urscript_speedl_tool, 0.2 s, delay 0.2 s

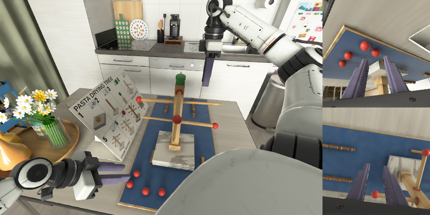R 185 265 552, 1 100 0, -17 0 -99, 30. L -134 483 276, 57 71 41, -58 0 82, 35. Base. Head -50 36. Camera 554, 0 59 81, 100 0 0

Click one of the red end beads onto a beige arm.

speedl(in_tool([0.000, 0.000, 0.000, 0.00, 0.00, 0.00]), a=5) # right
rq_move(196) # right
speedl(in_tool([-0.004, 0.001, 0.075, 0.00, 0.00, 0.00]), a=5) # left
rq_move(186) # left
set_base([0.000, 0.000, 0.00])
set_head([0.00, 0.00])
